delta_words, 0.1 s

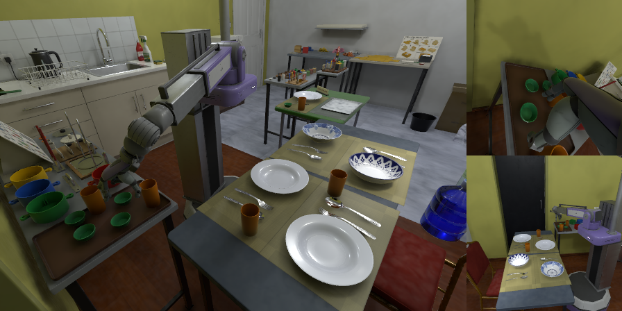R -358 472 539, 0 100 0, -100 0 -8, 75, tips 15 2 122, 23 93 122, 6 93 123, -9 32 78, -19 32 70. Base. Camera 609, -1 53 85, 100 3 0

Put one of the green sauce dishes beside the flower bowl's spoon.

R left 31 down 27 away 2 tipaway 0 open 1t500500500i500500500m500500500r500500500l501500500 B500500500
